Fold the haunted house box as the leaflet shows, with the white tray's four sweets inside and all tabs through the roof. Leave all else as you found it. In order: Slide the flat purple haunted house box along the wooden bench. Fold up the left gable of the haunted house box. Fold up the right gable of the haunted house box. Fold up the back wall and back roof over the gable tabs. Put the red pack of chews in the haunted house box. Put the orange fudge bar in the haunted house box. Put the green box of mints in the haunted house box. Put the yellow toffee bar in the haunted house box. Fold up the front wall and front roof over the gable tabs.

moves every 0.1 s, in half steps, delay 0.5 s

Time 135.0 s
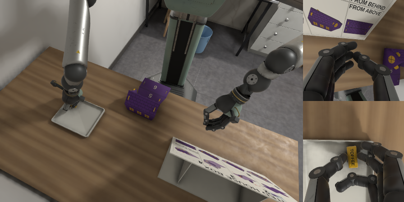C560 R405691351461591512530500596017t500479645i523523647m500514647r477479598e439587406 L560658312457586472414469540000t500508645i523498646m500493648r477495646e653573368

R504472502t500512497m500490496
R512450504500498500500
R540440509500488500500
R569444514501478497500t500499501m500499500
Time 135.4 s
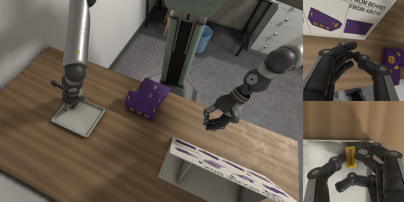C560 R405691351461591512530500596015t500476645i523523647m500509645r477479598e439587406 L560658312457586472414469540000t500508645i523498646m500493648r477495646e653573368

R585446515501472497500
R592450515501470497500 Lm500503499
R594452514502470496500
R592452515502470496500
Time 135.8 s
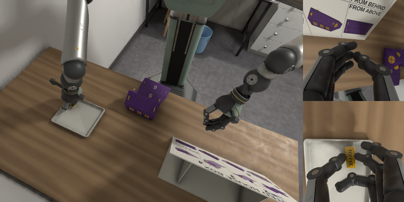C560 R406686351461591511529500596008t500480644i523523647m500505644r477479598e438583407 L560658312457586472414469540000t500508645i523498646m500493647r477495646e653573368

R590454516502470496500
R593454517501470497500e521452495
R598458516501470497500e534448487
R598464516503470498500e536456485
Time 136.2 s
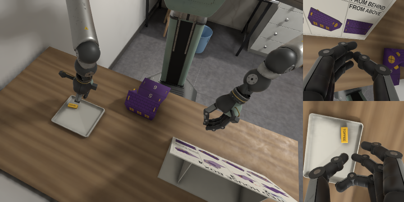C560 R423675353461592504509500600006t500480645i523523647m500504644r477479598e433571412 L560658312457586472414469540000t500508645i523498646m500493647r477495646e653574368

R600476517502470496500e544460480
R600486517502470496500e546466479
R600494517502470496500e544482475
R602498518502470496500e543494474
